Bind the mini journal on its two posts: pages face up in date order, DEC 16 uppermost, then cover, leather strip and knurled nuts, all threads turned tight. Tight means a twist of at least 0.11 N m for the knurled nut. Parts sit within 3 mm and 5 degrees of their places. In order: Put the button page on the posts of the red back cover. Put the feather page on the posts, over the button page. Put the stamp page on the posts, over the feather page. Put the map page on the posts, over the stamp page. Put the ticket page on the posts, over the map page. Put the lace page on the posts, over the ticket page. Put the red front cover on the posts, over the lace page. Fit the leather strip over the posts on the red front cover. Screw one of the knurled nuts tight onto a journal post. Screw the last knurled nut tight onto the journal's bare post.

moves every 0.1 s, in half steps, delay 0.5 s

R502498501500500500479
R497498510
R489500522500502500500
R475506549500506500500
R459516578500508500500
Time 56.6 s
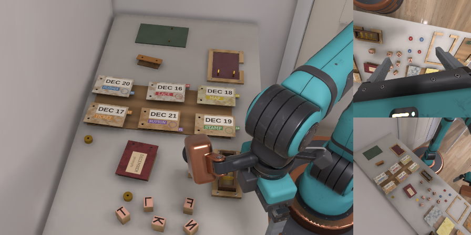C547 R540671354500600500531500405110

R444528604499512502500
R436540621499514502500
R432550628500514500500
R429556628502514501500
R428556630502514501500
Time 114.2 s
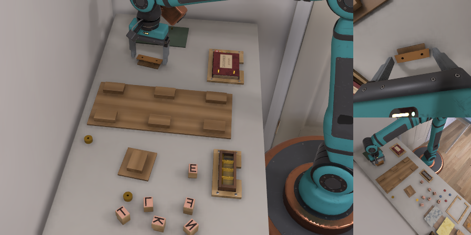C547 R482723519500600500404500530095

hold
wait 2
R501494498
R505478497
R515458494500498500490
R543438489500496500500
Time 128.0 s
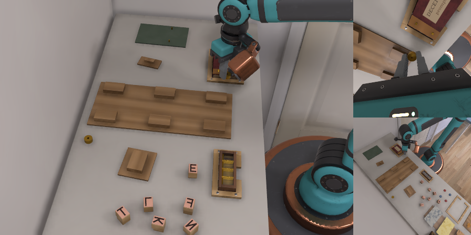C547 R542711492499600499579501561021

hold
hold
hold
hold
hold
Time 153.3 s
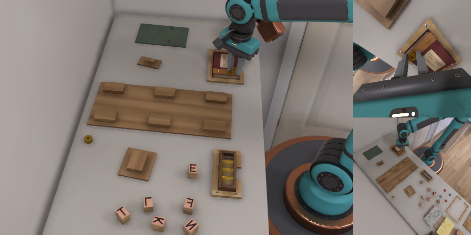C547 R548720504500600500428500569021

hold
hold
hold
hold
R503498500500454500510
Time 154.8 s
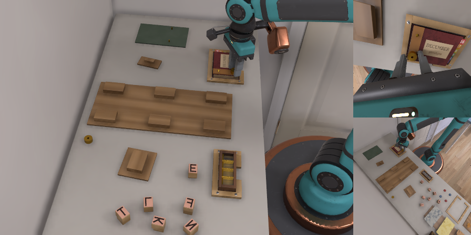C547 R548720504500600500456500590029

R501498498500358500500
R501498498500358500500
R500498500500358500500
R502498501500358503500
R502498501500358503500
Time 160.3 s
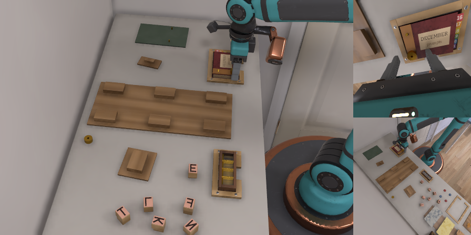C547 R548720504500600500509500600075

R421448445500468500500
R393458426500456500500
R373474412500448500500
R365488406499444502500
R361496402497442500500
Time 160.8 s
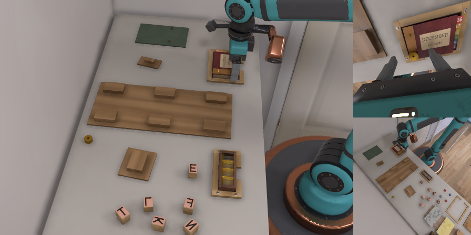C547 R546718503500600500507500600079

R361498402497442500500
R361498402499442502500
R361500402499442502500
R361500402499442502500
R361504402499444502500
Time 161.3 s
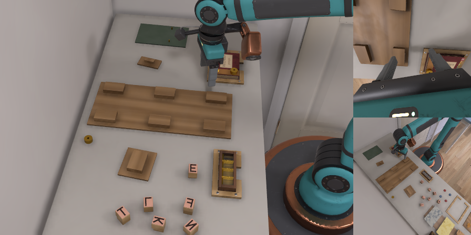C547 R523711487500600501475499597079

R361506402499444502500
R361508402499444502500
R361510402499442502500
R362512403499444502500
R367512407499444502500
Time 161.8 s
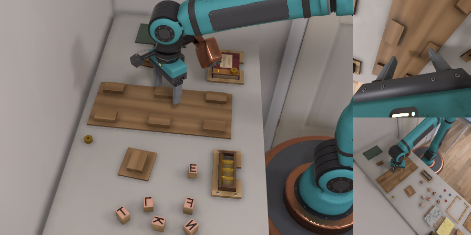C547 R494711467501600500438500578079

R385510419499452502500
R411506438499462502500
R444502461499478502500
R473498480
R491498492499496502500
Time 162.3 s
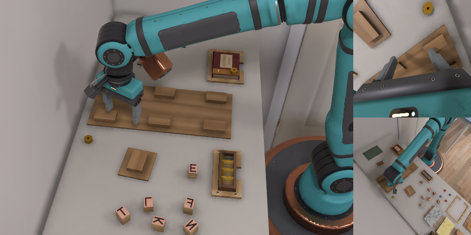C547 R465713446501600500412500547079

hold
hold
hold
R501516498
R503532497
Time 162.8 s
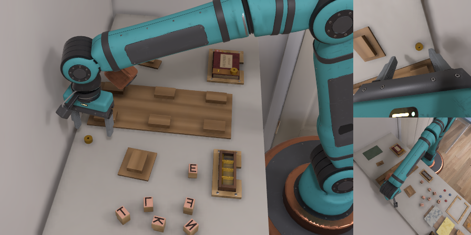C547 R450714436501600500404501528079

R503550497
R503552497
R503544500
R503532500
R503516500
hold
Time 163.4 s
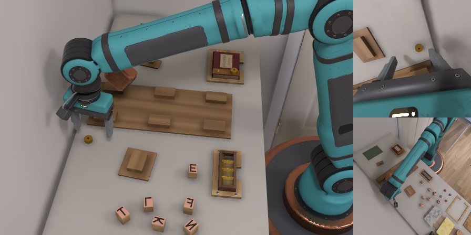C547 R450717436500600500404500527079

hold
hold
hold
hold
R501498498500500500460
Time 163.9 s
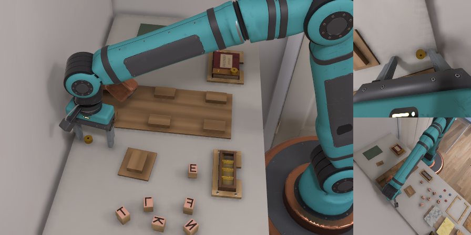C547 R450726435500600500404500527079

R501498498500500500460
R501498498500500500460
R503496500502500501460
R503496500502500501462
hold
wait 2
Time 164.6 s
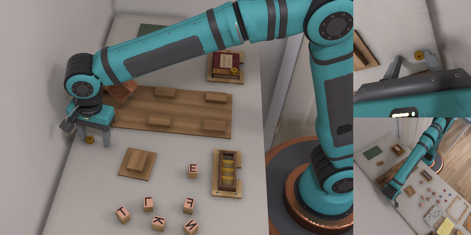C547 R450726435500600500404500527045

R506486499
R510468501
R525442505500490500500
R541420513500472500500
R564420530500444500500
R588438548500414500500
R596466562500390500500
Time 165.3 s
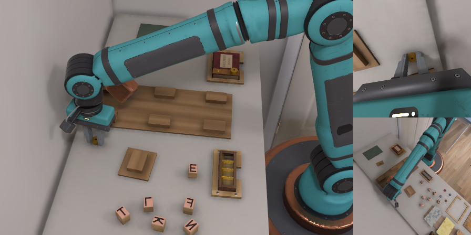C547 R450726435500600500404500527021

R590484570500376500500
R577494573500372500500
R571498575500372500500
R572498573502372501500
R576496571502374501500
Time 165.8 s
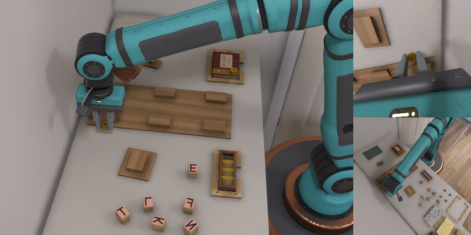C547 R459713439500600500400500501021

R579496571502374501500
R582498571502376501500
R582498571500376500500
R584498571500376500500
R586498569500376500500
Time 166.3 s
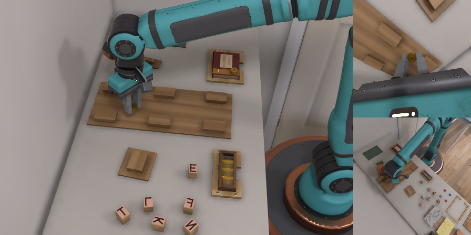C547 R476711455500600499437499422021

R588498569502376501500
R588496569502378501500
R588498569503380500500
R585496566501380498500
R585498566501382498500
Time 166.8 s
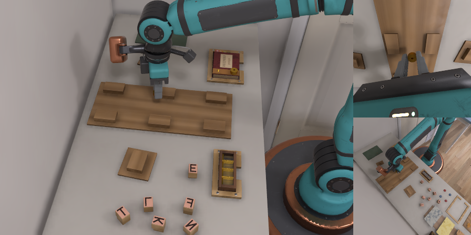C547 R492711470500600499522499402021

R584498565501382498500
R585498566500382500500
R585498566501382498500
R582504564501386498500
R576518561501392498500
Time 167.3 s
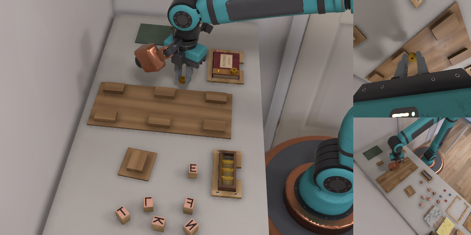C547 R510711484499600500589501455021

R563528550501412498500
R543532533501440498500
R524526518501468498500
R510516506
hold
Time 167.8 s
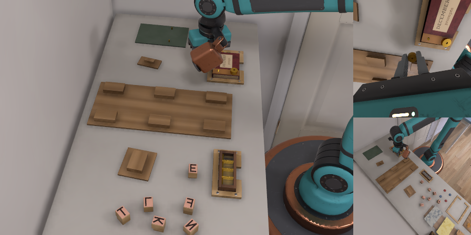C547 R527711498499600499593501537021

hold
hold
R499498502
R497500503
R497502503
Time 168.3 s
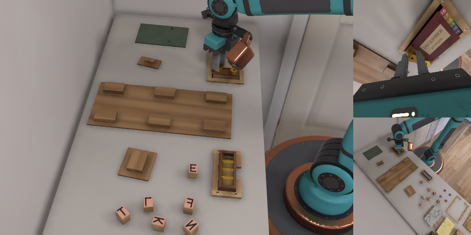C547 R536717505500600500569500573021

R500504503
R502506501
R503508500
R501508498
R501506498500508500500
R503502500500544500500
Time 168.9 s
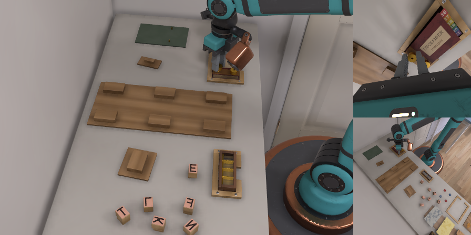C547 R535718505500600500569500573021

R504500501500588500500
R504500501500624500500
R504498501500638500500
R504498501500640500500
R506498499500640500500
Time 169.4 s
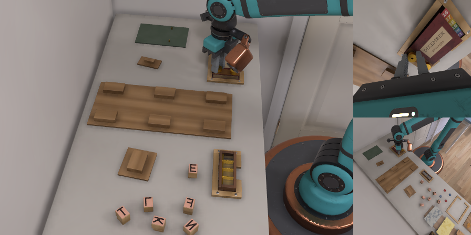C547 R535720505500600500569500572021

R504498498500640500500
R504498498500642500500
R504498498500642500500
R504498498500642500500
R503498497501640498500
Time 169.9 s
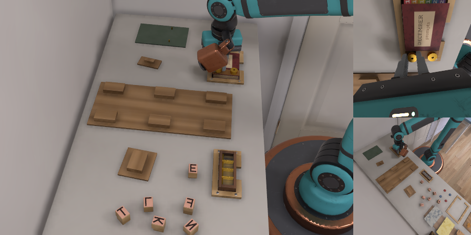C547 R536720506500600499600500502021

R503498497501640498500
R501500496501640498500
R501500496500640500500
R501498496500640500500
R500498497500640500500
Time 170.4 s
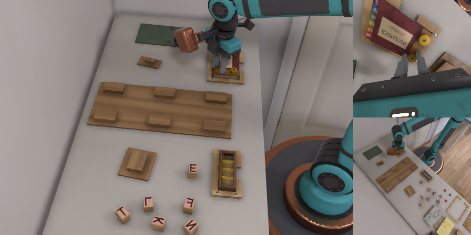C547 R536720505500600499554500416021

R500498497500642500500
R500498497500642500500
R498498499500642500500
R498500499500640500500
R500498500500640500500
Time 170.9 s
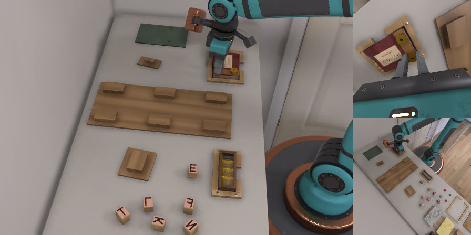C547 R536720505500600500457500410021

R499498502500640500500
R499498502500642500500
R499498502500642500500
R500498503500642500500
R500498503500640500500
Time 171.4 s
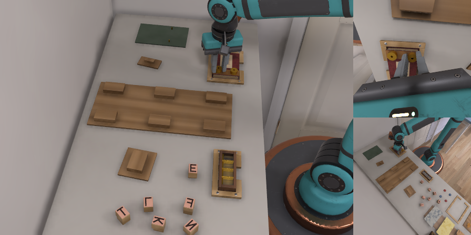C547 R536720504500600500401500490021

R500498503499640502500
R500498503499640502500
R502498501499620502500
R502498501500578500500
hold
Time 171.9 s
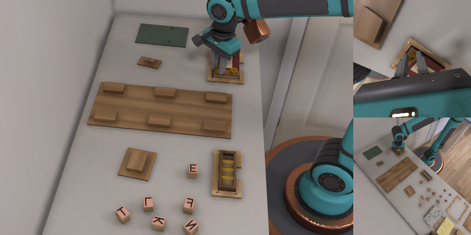C547 R535720505500600500439500579021

R502498501500510500500
hold
hold
R503498500500454500510
R503498500500410500508
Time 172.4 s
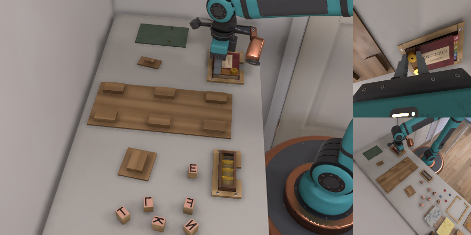C547 R535720505500600500525500597021

R503498500500372500500
R501498498500362500500
R501496498500360500500
R501496498500360500500
R503496500502360501500
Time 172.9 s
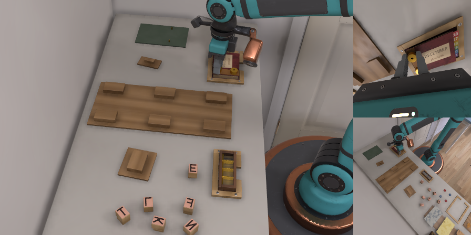C547 R535720505500600500526500597029

R503498500502358501500
R504498498502358501500
R503496500500358500500
R503496500500360500500
R503496500500360500500
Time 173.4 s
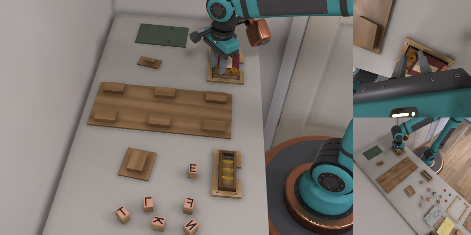C547 R535720505500600500436500577029

R504498498500360500500
R504498498500358503500
R503498500499358502500
R503496500499360502500
R503496500500360500500
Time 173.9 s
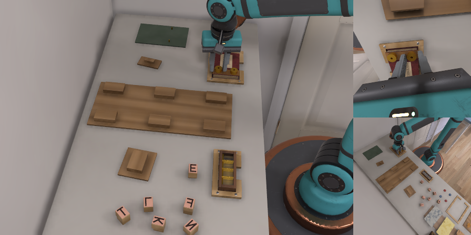C547 R535720505500600500401500485029

R501498498502360501500
R501498498500358503500
R501498498499358502500
R502498501500360500500
R502498501500360500500
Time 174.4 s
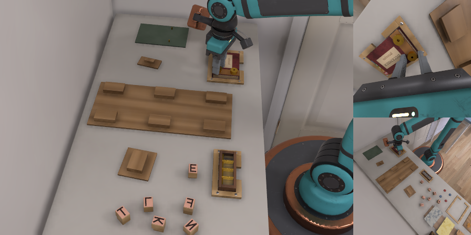C547 R536719505500600500461500408029

R502498501500360500500
R503498500500358500500
R503498500500358500500
R501498498500360500500
R501498498500360500500
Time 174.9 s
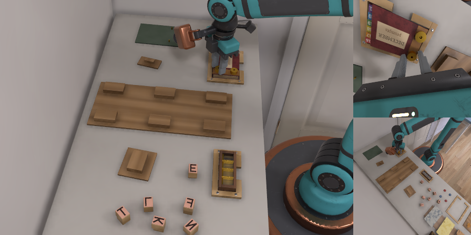C547 R535719505500600500558500418029

R501498498500360500500
R503498500500380500500
R503498500500422500500
hold
hold
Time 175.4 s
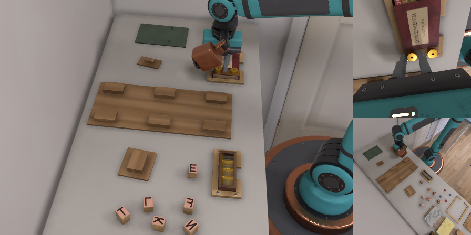C547 R536719505499600500600500507029

hold
hold
R500498500500546500471
R500498500500590500500
R500498500498628499500
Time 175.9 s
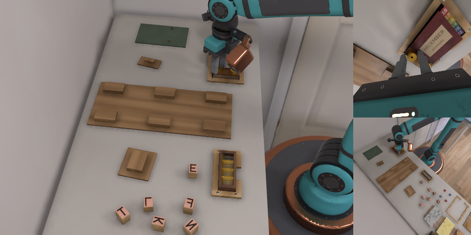C547 R536719505499600500569501572029

R501498498500638500500
R501498498500640500500
R501498498500642500500
R500498500499642502500
R502498501499642502500
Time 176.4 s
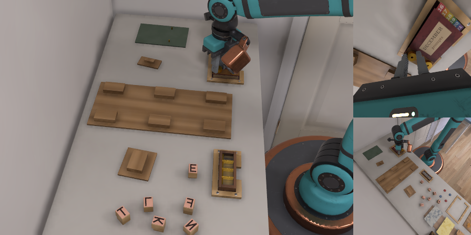C547 R536719505500600500582500558021

R502498501502640501500
R502498501502640501500
R500498500502640501500
R500498500500642500500
R500498500500642500500
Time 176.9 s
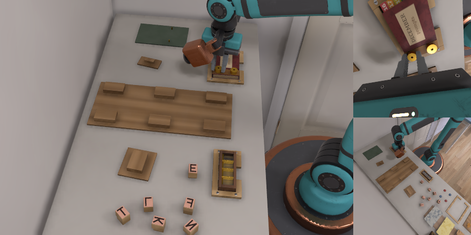C547 R535719505501600500592499462021

R500498500500642500500
R502498501500640500500
R502498501500640500500
R502498501500640500500
R502498501500642500500
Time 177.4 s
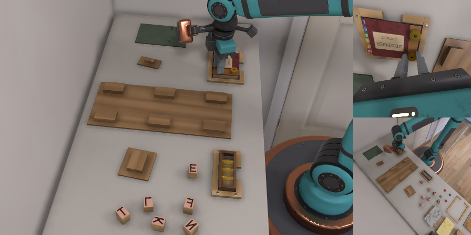C547 R535719505500600500516500401021

R502498501500642500500
R502498501500642500500
R502498501501640498500
R502498501501640498500
R502498501500640497500
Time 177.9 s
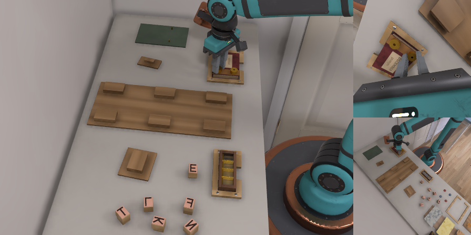C547 R535719505500600499424499434021

R502498501498642499500
R502498501498642499500
R502498501500642500500
R502498501500640500500
R503498500500640500500
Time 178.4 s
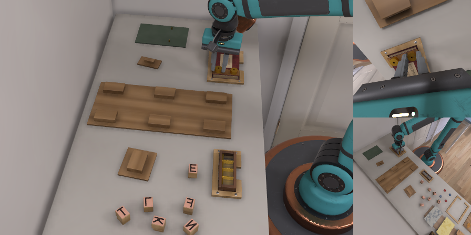C547 R536720505499600500405499530021

R503498500500620500500
R502498501499578502500
hold
hold
hold
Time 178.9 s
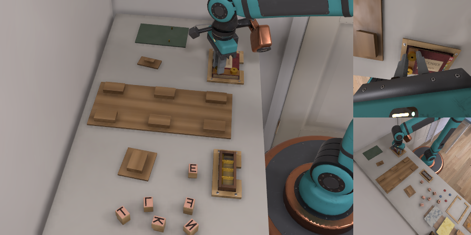C547 R536720505500600500476500597021

R502498501500500500500
hold
hold
R503498500500454500510
R503498500500408500508
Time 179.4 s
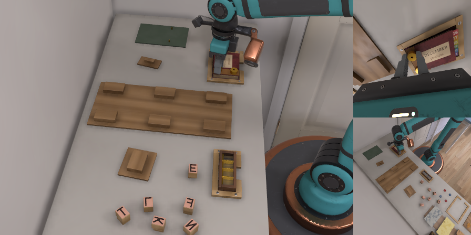C547 R536720505500600500530500595021

R501498498500370500500
R500498500500360500500
R500498500500358500500
R503498500500358500500
R503498500502358501500
R503498500502360501500
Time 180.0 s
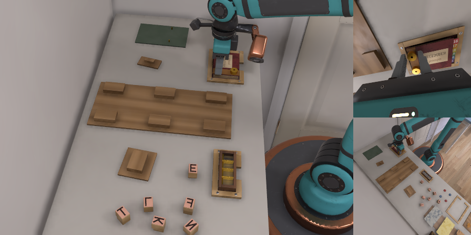C547 R536720505500600500501500600029

R501498498502360501500
R501498498502360501500
R501498498502358501500
R503496500502358501500
R503496500502360501500
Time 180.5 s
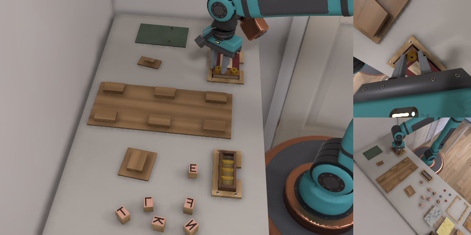C547 R536720505500600499415500553029

R503498500500360500500
R503498500500360500500
R501498498500358500500
R501498498499358502500
R503498500499360502500
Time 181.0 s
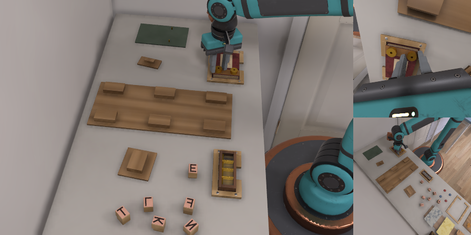C547 R535720505500600500410500456029

R502498501499360502500
R502498501500360500500
R501498498500358500500
R501498498500358500500
R503498500499360502500
